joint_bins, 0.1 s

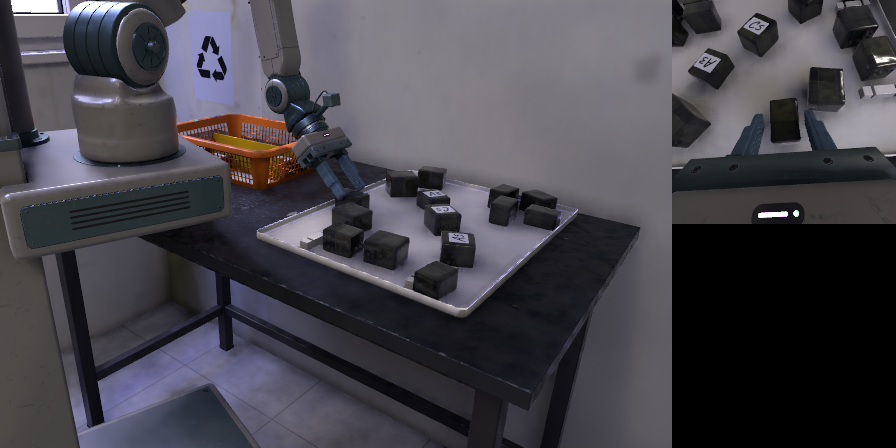R joints -30 46 -19 135 -89 31 0, 432 -77 52, 20 -68 -71, -96 -28 -1, 50. Torso joints 522. Base. Camera -158 -853 379, 54 75 -38, 82 -58 3

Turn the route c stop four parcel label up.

128 131 129 127 127 128 131 117 128 128 128 128
